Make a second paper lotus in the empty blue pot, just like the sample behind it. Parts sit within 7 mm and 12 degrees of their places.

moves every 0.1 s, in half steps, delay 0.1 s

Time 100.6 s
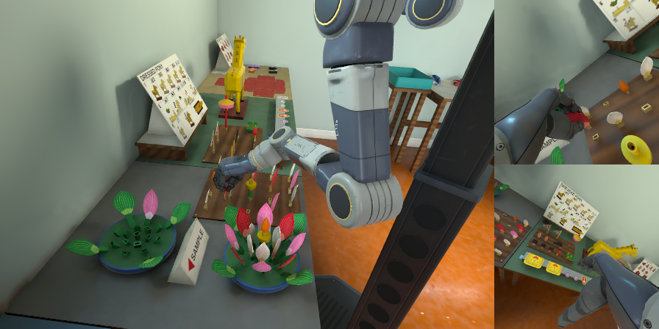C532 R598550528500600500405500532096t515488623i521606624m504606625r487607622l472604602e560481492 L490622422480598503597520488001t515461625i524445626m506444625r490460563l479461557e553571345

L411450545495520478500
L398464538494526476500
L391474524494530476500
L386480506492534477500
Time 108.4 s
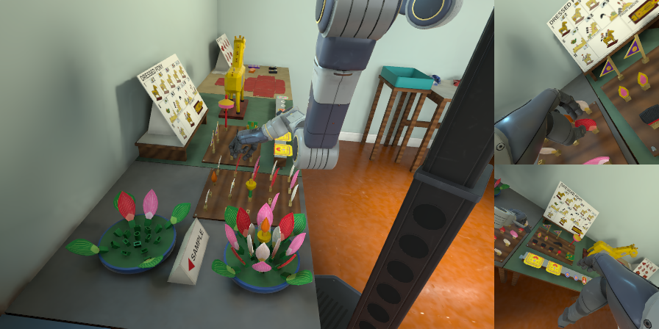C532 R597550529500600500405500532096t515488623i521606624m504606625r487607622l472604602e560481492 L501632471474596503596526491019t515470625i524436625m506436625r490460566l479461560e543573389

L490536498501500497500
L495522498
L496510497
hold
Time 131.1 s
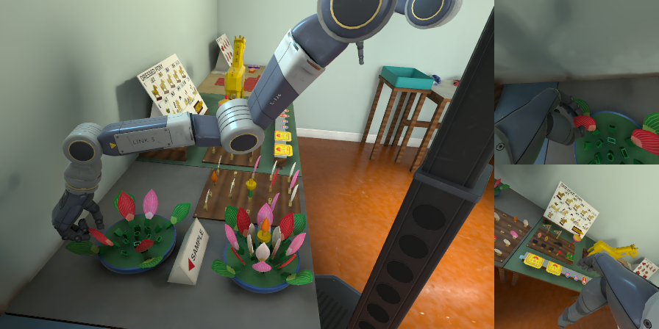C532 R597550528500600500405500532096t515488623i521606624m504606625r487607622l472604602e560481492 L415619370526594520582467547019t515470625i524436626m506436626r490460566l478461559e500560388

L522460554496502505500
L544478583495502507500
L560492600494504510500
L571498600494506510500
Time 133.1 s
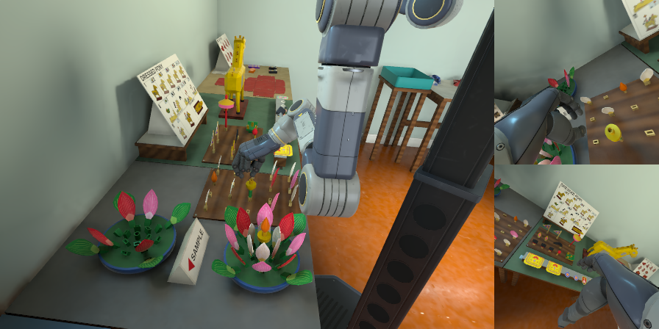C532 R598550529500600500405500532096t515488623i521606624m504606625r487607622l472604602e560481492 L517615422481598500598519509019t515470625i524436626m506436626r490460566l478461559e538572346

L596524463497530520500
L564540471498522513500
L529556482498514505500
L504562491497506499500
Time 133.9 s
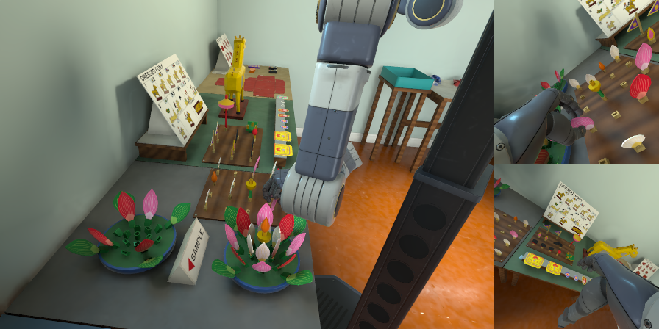C532 R597550529500600500405500532096t515488623i521606624m504606625r487607622l472604602e559481492 L529635416475597503596526491019t515470625i524436626m506436626r490460566l478461559e534571344

L497516499
L499506498
hold
hold
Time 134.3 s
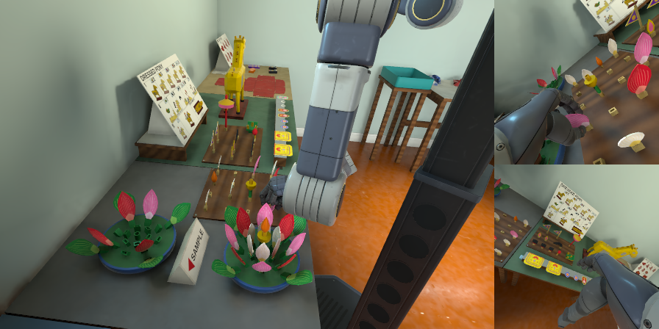C532 R597550529500600500405500532096t515488623i521606624m504606625r487607622l472604602e560481492 L528637416475597503596525491019t515470625i524436626m506436626r490460566l478461559e534571345

hold
hold
L499500498
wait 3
Lt500494500i500506500m500506500
hold
Lt500494499i500507499m500506499
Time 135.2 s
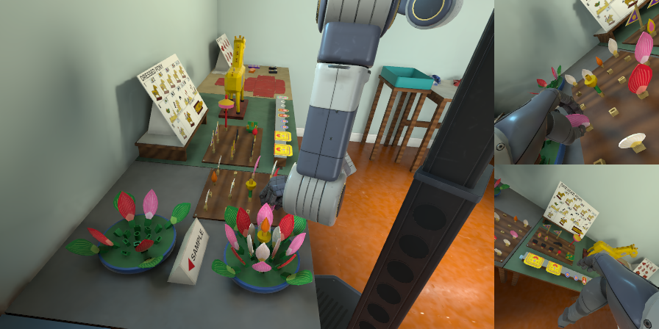C532 R597550529500600500405500532096t515488623i521606624m504606625r487607622l472604602e559481492 L528637416475597503596525491009t515465625i524441626m506441626r490460566l478461559e534571344

Lt500494499i500507499m500507499
Lt500495500
Li500504500m500505500
Lt500498499i499500500m500501499
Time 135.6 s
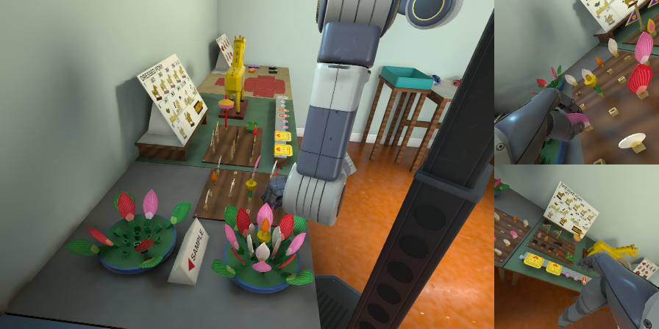C532 R597550529500600500405500532096t515488623i521606624m504606625r487607622l472604602e559481492 L528637416475597503596525491002t515462625i524446626m506446626r490460566l478461559e534571344

Lr500500498l501500499
L499500498r500500497l501500498
Lt500496499i500503499m500502499
Lm500502500l500500498
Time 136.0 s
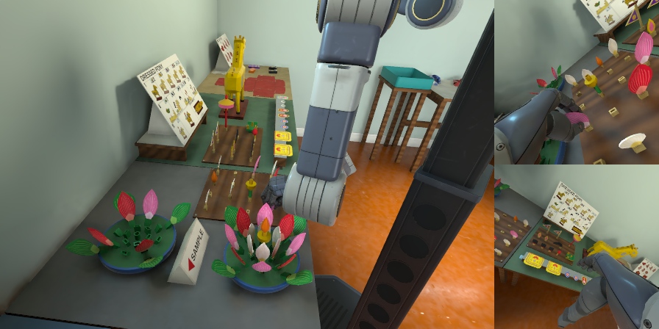C532 R597550529500600500405500532096t515488623i521606624m504606625r487607622l472604602e559481492 L528637416475597503596525491001t515462624i523446625m506446625r490460563l479461557e534571344

hold
L499496498
L499490498
L499478498
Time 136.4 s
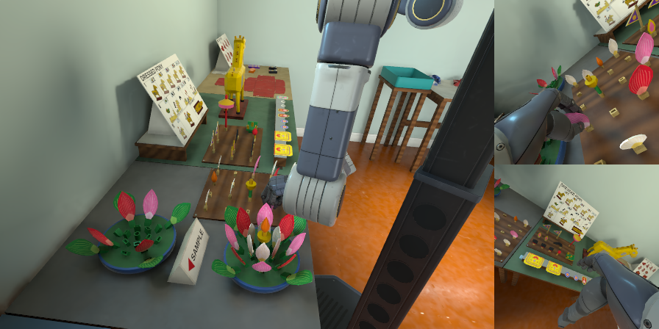C532 R597550529500600500405500532096t515488623i521606624m504606625r487607622l472604602e559481492 L528636416475597503596525491001t515462624i524446625m506446626r490460563l479461556e534571344

L499462498
L487448505500496496500
L464440517500490491500
L435442523500484487500
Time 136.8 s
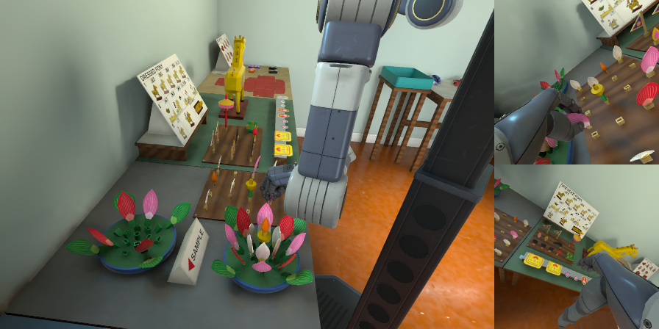C532 R598550529500600500405500532096t515488623i521606624m504606625r487607622l472604602e560481492 L524626417479598502597522494001t515462624i524446625m506446626r490460563l479461556e535570342

L409450525500478482500
L393458516500472479500
L386462502503470480500
L384466487504468482500
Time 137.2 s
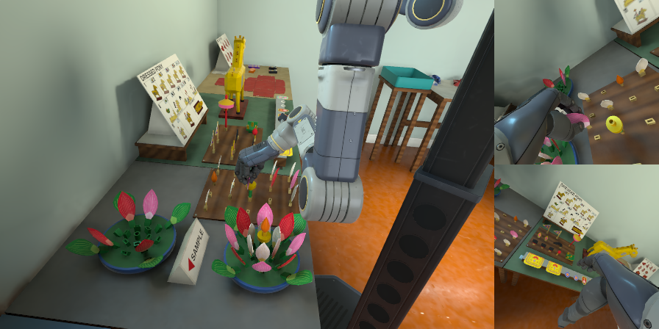C532 R597550529500600500405500532096t515488623i521606624m504606625r487607622l472604602e559481492 L502616421494600500599506514001t515462624i524446625m506446626r490460563l479461556e542572347

L385470475505466484500
L387474463506464486500
L391482452504464486500
L395490443505462488500
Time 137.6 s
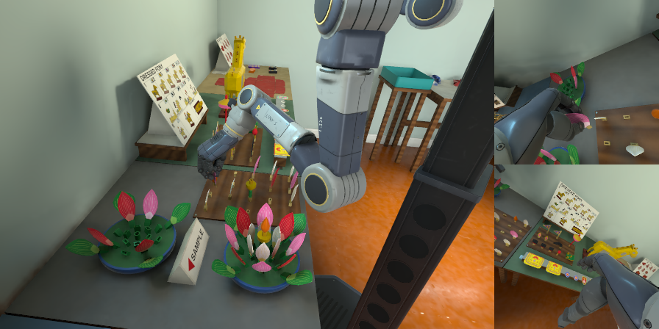C532 R597550529500600500405500532096t515488623i521606624m504606625r487607622l472604602e560481492 L477611414506600503591493540001t515462624i524446625m506446626r490460563l479461556e546575362

L399494434508460489500
L404502426508460489500
L409512419508458489500e462490590
L417518413509456491500e450484585
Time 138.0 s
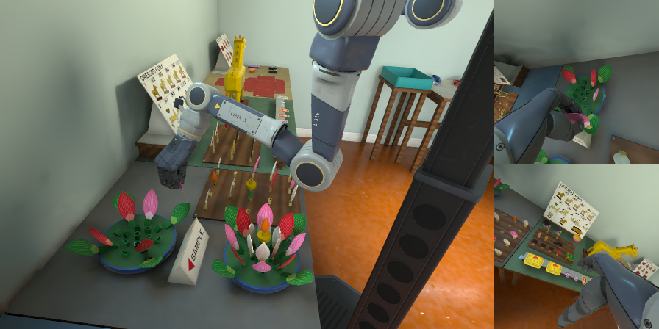C532 R597550529500600500405500532096t515488623i521606624m504606625r487607622l472604602e560481492 L456611398514598513573481565001t515462624i524446625m506446626r490460563l479461556e540575382

L424522409510456493500
L430524402508454494500
L437526398508452494500
L446528398509452495500t501497499i500501500m500502499r500499499
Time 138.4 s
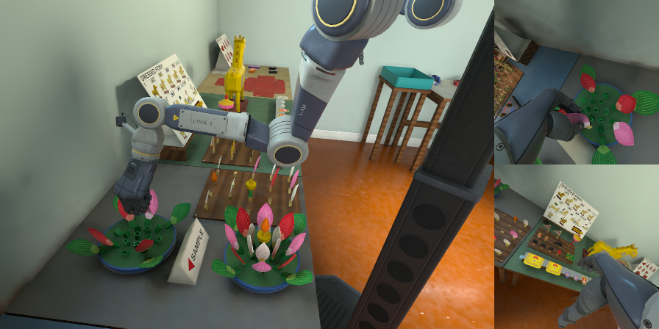C532 R597550529500600500405500532096t515488623i521606624m504606625r487607622l472604602e560481492 L440616378513596526545471584001t515462624i524446625m506446626r490460563l479461556e523569394

L454528400510454497500
L465532417506464499500
L481536447504476500500
L492532472500486500500
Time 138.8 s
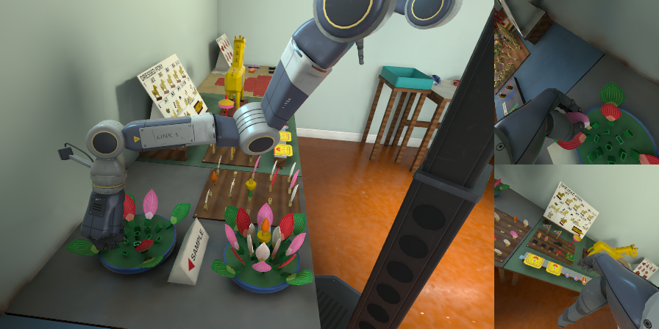C532 R597550528500600500405500532096t515488623i521606624m504606625r487607622l472604602e560481492 L431624361507593535520464591001t516462624i524446626m507446625r490459562l479461556e509564392

L498522492
L500510500
hold
hold
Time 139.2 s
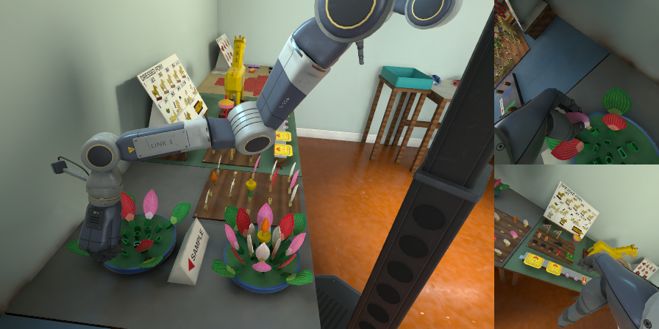C532 R597550529500600500405500532096t515488623i521606624m504606625r487607622l472604602e560481492 L431627360506594535518465592001t516462624i524446626m507446625r490459562l479461556e508564391

L502500499
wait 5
L504498500
hold
hold
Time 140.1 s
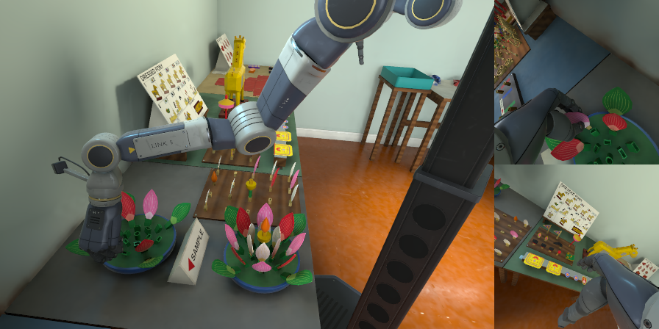C532 R597550528500600500405500532096t515488623i521606624m504606625r487607622l472604602e560481492 L431627360506594534518465592001t516462624i524446626m507446625r490459562l479461556e508564392

hold
L502504504501502502500
L504508507502504504500
L506508508
L504508507
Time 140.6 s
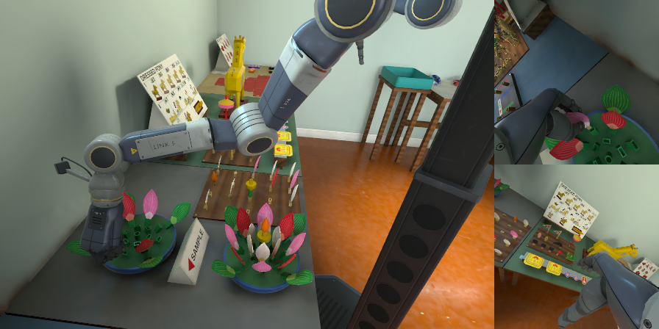C532 R597550528500600500405500532096t515488623i521606624m504606625r487607622l472604602e560481492 L432628361506593535520465591001t516462624i524446626m507446625r490459562l479461556e510565392

L503508505501500502500
L503508505
L504510507
L504512507
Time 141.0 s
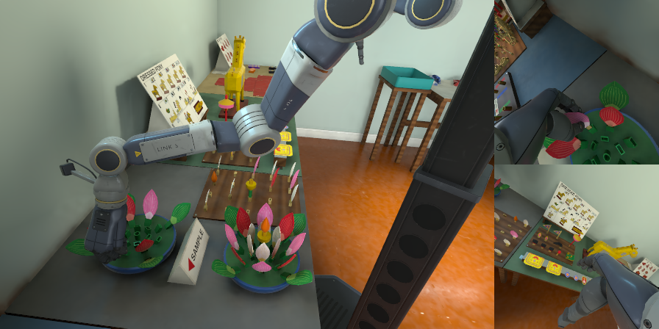C532 R597550528500600500405500532096t515488623i521606624m504606625r487607622l472604602e560481492 L432631363505593535521464591001t516462624i524446626m507446625r490459562l479461556e511565392

L504512507
L503510505
hold
hold
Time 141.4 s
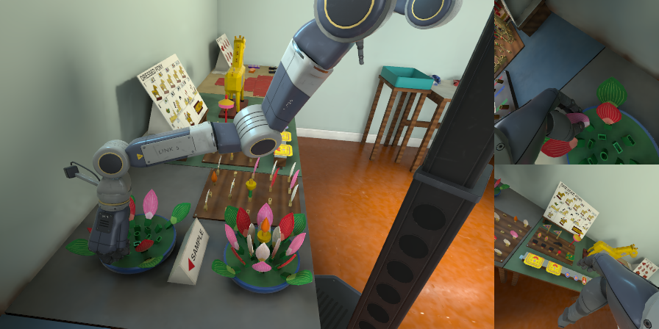C532 R597550528500600500405500532096t515488623i521606624m504606625r487607622l472604602e560481492 L432633364505593535521464591001t516462624i524446626m507446625r490459562l479461556e511565392

hold
Lt500499500i500501500m500501500
Lt499500500i500501500m500501500
Lt500502500i500498500m500498500
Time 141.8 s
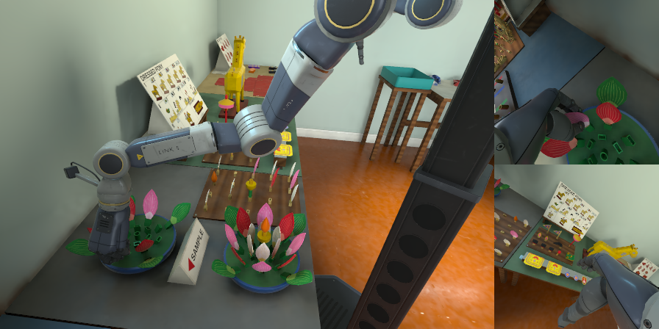C532 R597550528500600500405500532096t515488623i521606624m504606625r487607622l472604602e560481492 L432633364505593535521464591001t516462624i524446626m507446626r490459562l479461556e511565392

Lt500503500i500497500m500497500
Lt500504500i500495500m500495500
Lt500507500i500491500m500491500r500500501l500500501
Lt500505500i500493500r500500502l500500502
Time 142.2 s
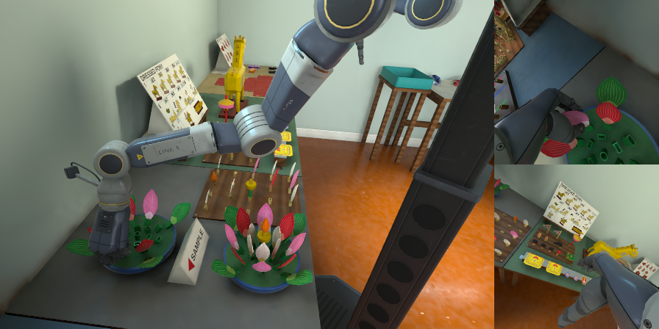C532 R597550528500600500405500532096t515488623i521606624m504606625r487607622l472604602e560481492 L432633364505593535521464591015t515468624i524438626m507439625r490459563l478461557e511566392

hold
Lr500500502l500500502
hold
L501494497r500501501
L502486495r500501501
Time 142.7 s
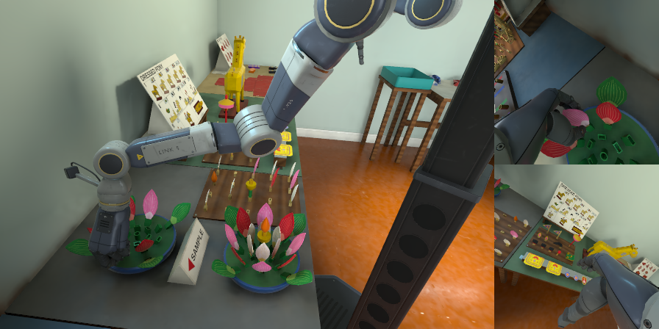C532 R597550528500600500405500532096t515488623i521606624m504606625r487607622l472604602e560481492 L432633364505593535521464591019t515470624i524436626m507436626r490459565l478461559e511565392

L501472488
L499458480
L498446479
L501438481500502500500
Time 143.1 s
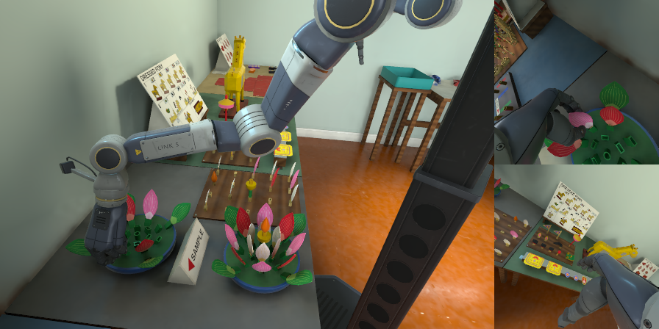C532 R597550528500600500405500532096t515488623i521606624m504606625r487607622l472604602e560481492 L432626361505593535521464591019t515470624i524436626m507436626r490460566l478461559e510565392

L515436494498506501500
L538442516494514501500
L562460540488526502500
L582482561485536506500
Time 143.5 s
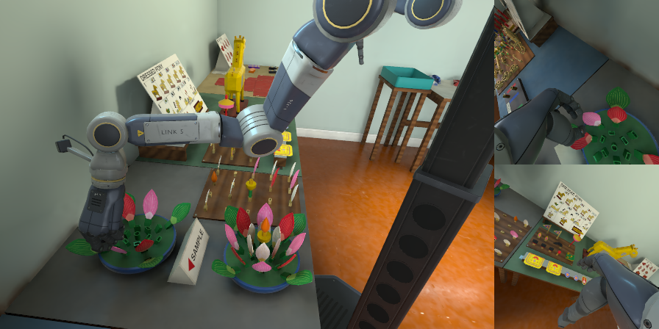C532 R597550528500600500405500532096t515488623i521606624m504606625r487607622l472604602e560481492 L437613362507595531528468590019t515470624i524436626m507436626r490460566l478461559e519569392

L592496576483540507500
L593502582484540508500
L591506585484540508500
L585508588485542510500
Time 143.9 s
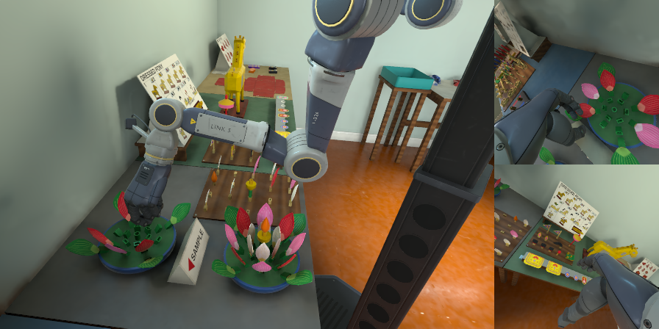C532 R598550529500600500405500532096t515488623i521606624m504606625r487607622l472604602e560481492 L457612378508598516556482581019t515470624i524436626m507436626r490460566l478461559e545576373

L583510592488540511500
L580508596490540510500
L578508599490538510500
L576508600490536512500
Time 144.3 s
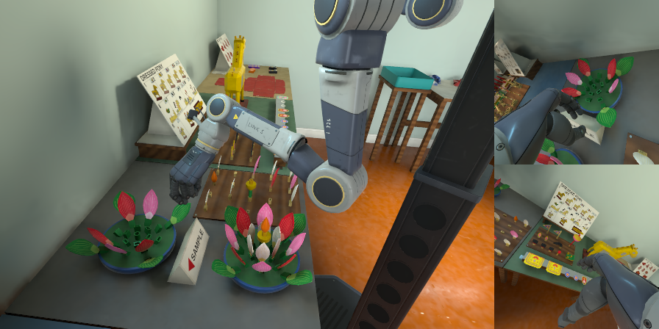C532 R597550528500600500405500532096t515488623i521606624m504606625r487607622l472604602e559481492 L474613398502600504579496561019t515470624i524436626m507436626r490460566l478461559e548574355

L572506602491536514500
L570506601493536513500
L570506601495534512500
L569506599496532514500
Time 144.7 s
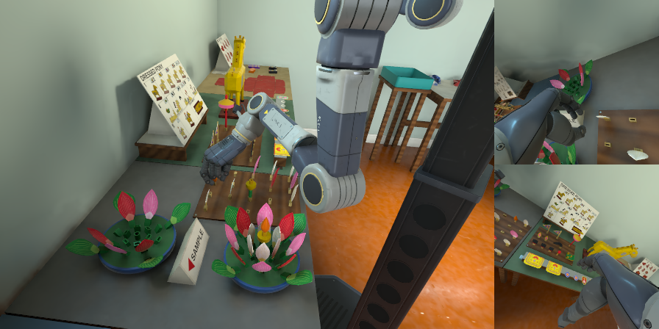C532 R597550529500600500405500532096t515488623i521606624m504606625r487607622l472604602e559481492 L489615421492600498592508538019t515470624i524436626m507436626r490460566l478461559e544575359

L569504599496532514500
L567504600498530513500
L567504600498530513500
L569504599498530513500
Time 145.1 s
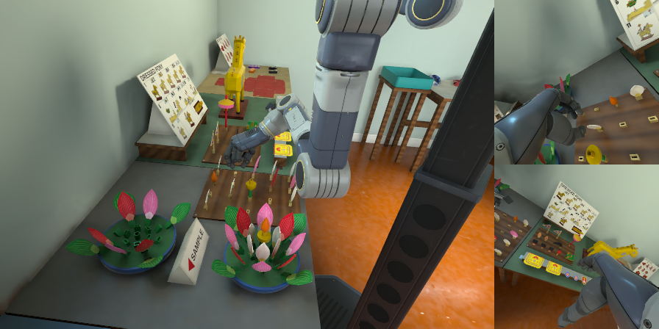C532 R597550529500600500405500532096t515488623i521606624m504606625r487607622l472604602e560481492 L506616446479598498597521512019t515470624i524436626m507436626r490460566l478461559e543576371

L567506596499528512500e518494568
L563508589501524511500
L549520571501520506500
L526536545501514502500
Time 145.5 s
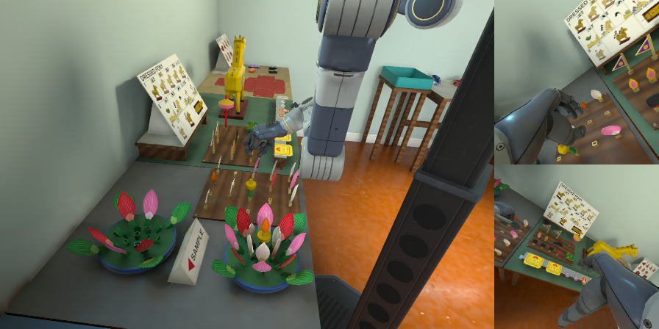C532 R598550529500600500405500532096t515488623i521606624m504606625r487607622l472604602e560481492 L518618465472596502596529495019t515470624i524436626m507436626r490460566l478461559e547574385

L505548522
L490554507502502495500
L485554501
L486550499500500496500
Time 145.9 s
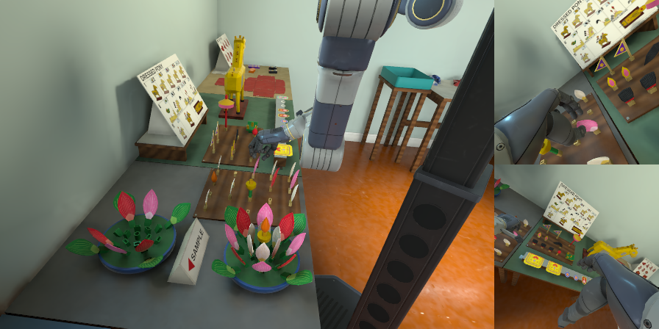C532 R597550529500600500405500532096t515488623i521606624m504606625r487607622l472604602e559481492 L518631470473596503596527491019t515470624i524436626m507436626r490460566l478461559e547573389

L490536498
L494522497501500497500
L496510497
hold
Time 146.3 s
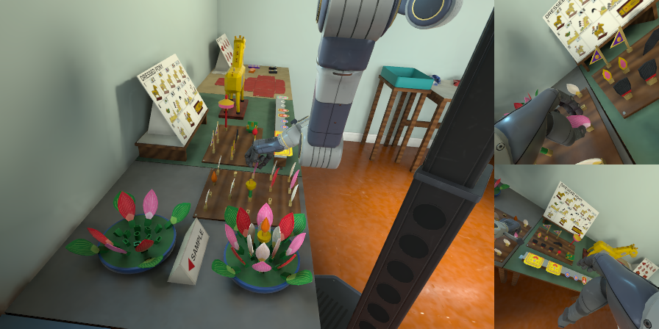C532 R598550529500600500405500532096t515488623i521606624m504606625r487607622l472604602e560481492 L517636470475597503596525491019t515470624i524436626m507436626r490460566l478461559e547573390

hold
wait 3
L498500496
hold
hold
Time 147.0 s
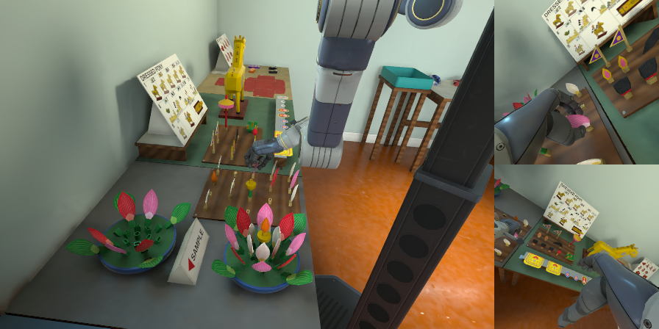C532 R598550529500600500405500532096t515488623i521606624m504606625r487607622l472604602e560481492 L516637470475597503596525491019t515470624i524436626m507436626r490460566l478461559e547573390

L501498497
hold
Lt500496500i500506500m500505500
Lt500495500m500506500
Lt500495500i499507500m500506500
Lt499495500i499507500m500506500
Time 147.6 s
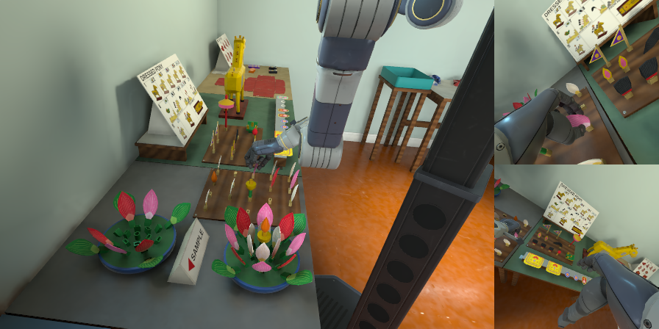C532 R598550529500600500405500532096t515488623i521606624m504606625r487607622l472604602e560481492 L516637470475597503596525491009t516466624i524442626m507441626r490460566l478461559e547573390

Lt499496500i500507500m500506500
Lt500495500i500506499m500506499
Lt500499499i500503499m500502499
Lt501496499i499503499r500500499l501500499
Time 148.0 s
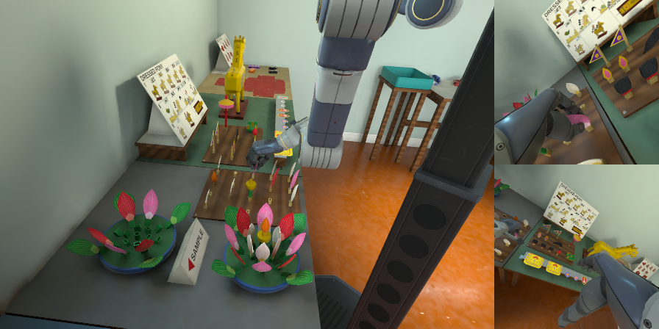C532 R598550529500600500405500532096t515488623i521606624m504606625r487607622l472604602e560481492 L516636470475597503596525491002t515463625i524447626m507446626r490460566l478461559e547573390

Lr500499498l501500498
hold
Lt500497499r500499498l500500498
L499492498
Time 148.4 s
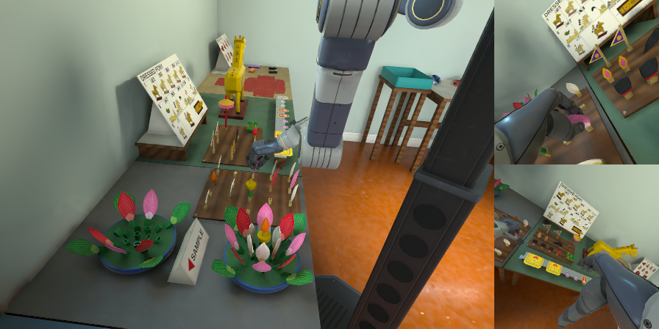C532 R598550529500600500405500532096t515488623i521606624m504606625r487607622l472604602e560481492 L516637470475597503596525491002t515463625i524447626m507446625r490459564l479461557e547573390

L499484498
L500470496
L495456491
L478450480501502497500
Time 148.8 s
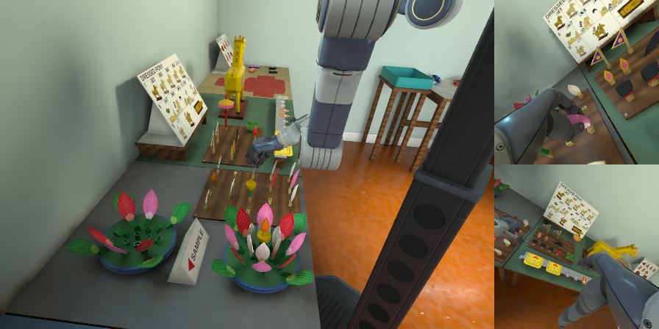C532 R598550529500600500405500532096t515488623i521606624m504606625r487607622l472604602e560481492 L516632469475597503596525491002t515463625i524447626m507446625r490459563l479461556e546574387

L454450465499502494500
L430458449499502489500
L414466437499502485500
L406470430499502485500
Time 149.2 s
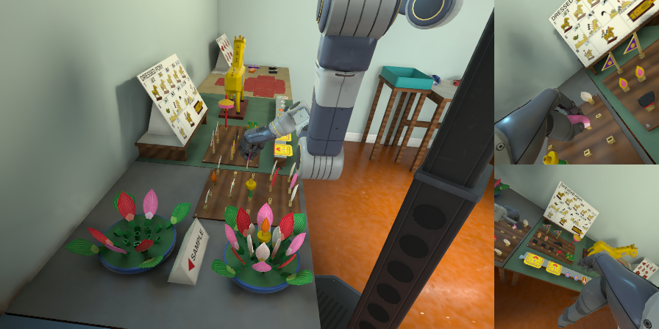C532 R598550529500600500405500532096t515488623i521606624m504606625r487607622l472604602e560481492 L502621459483599502598517489001t515463625i524448626m507446625r490459563l479461556e543576376

L405472428498502488500
L406472430498502488500
L408472429499502485500
L407472427499502485500
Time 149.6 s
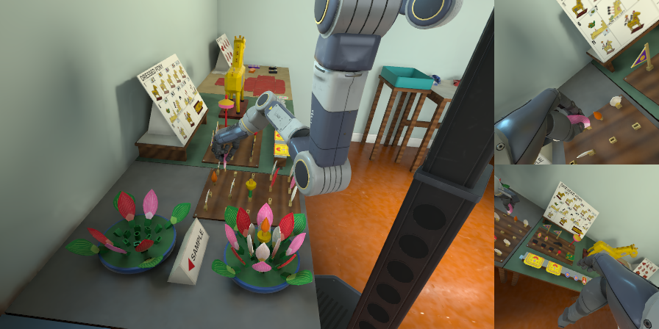C532 R597550529500600500405500532096t515488623i521606624m504606625r487607622l472604602e560481492 L484616446493600501599507487001t515463625i524448626m507446625r490459563l479461556e544576368

L407472427497502486500t501496499r500500499
L408470429498504488500
L410470428498504488500
L409472426497502486500
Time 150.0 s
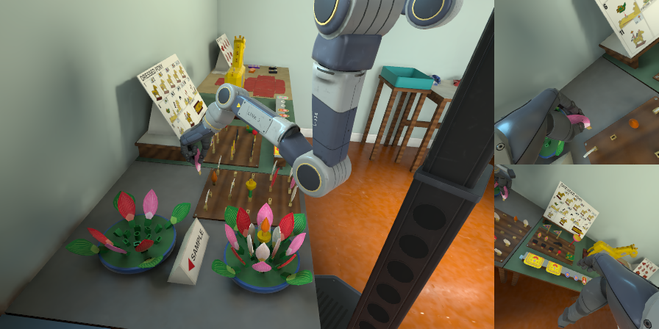C532 R597550529500600500405500532096t515488623i521606624m504606625r487607622l472604602e560481492 L464610430505600500599496485001t515463624i524448626m507446625r490459562l479461556e543576375

L409474426497502486500e455488581
L410476428497504486500e438480580
L412484429497504486500
L413504426495504487500
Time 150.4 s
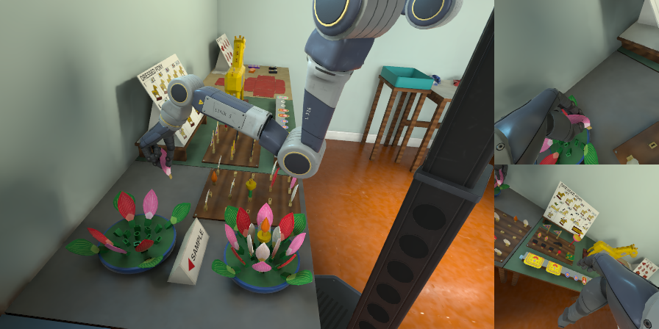C532 R597550529500600500405500532096t515488623i521606624m504606625r487607622l472604602e560481492 L444604414516599499597484484001t515463624i524448626m507446625r490459562l479461556e530572391

L417526429495504487500
L419544432496502488500
L420554434496502488500
L426558437496502488500
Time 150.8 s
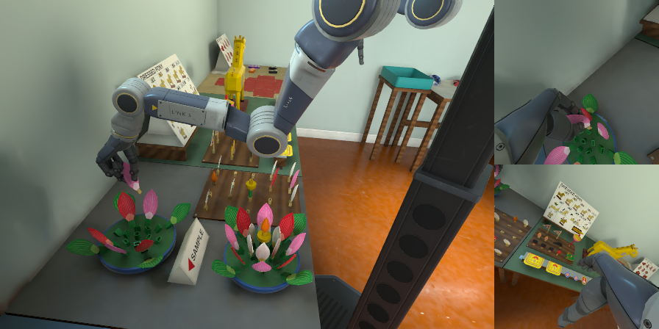C532 R597550529500600500405500532096t515488623i521606624m504606625r487607622l472604602e560481492 L423613397529596496594471482001t515463624i524448626m507446625r490459562l479461556e509563395

L434558444497502490500
L454554461497502495500
L474548477
L493534490498500501500
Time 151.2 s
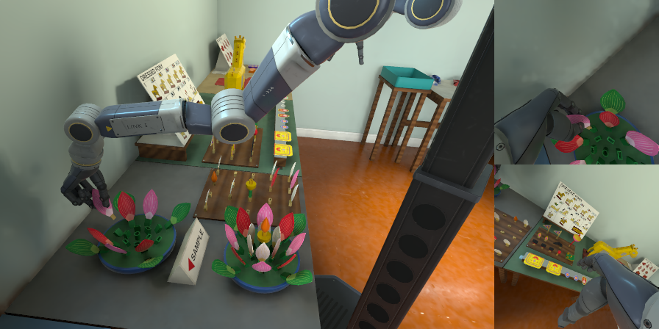C532 R597550528500600500405500532096t515488623i521606624m504606625r487607622l472604602e560481492 L413623389534594494592465481001t515463624i524448626m507446625r490459562l479461556e495556389

L502518499
L504506503
L503502501
hold
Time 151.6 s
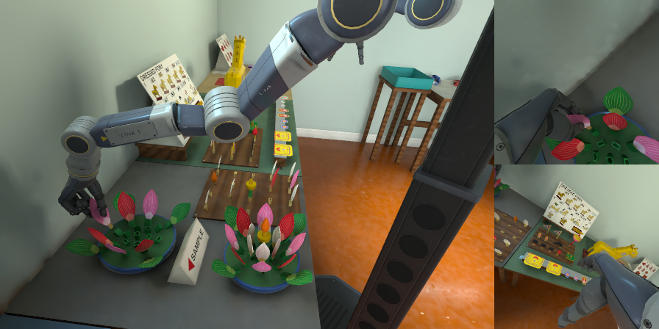C532 R597550528500600500405500532096t515488623i521606624m504606625r487607622l472604602e560481492 L412627388534594494592465482001t515463624i524448626m507446625r490459562l479461556e494555388

hold
hold
hold
L504498500
hold
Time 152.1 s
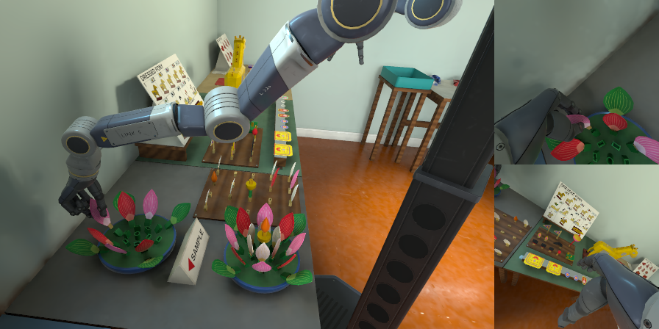C532 R597550528500600500405500532096t515488623i521606624m504606625r487607622l472604602e560481492 L412627388534594494592466482001t515463624i524448626m507446625r490459562l479461556e494555388

L504498500
hold
L503498501
hold
L503498501500498500500
L504502500495490496500
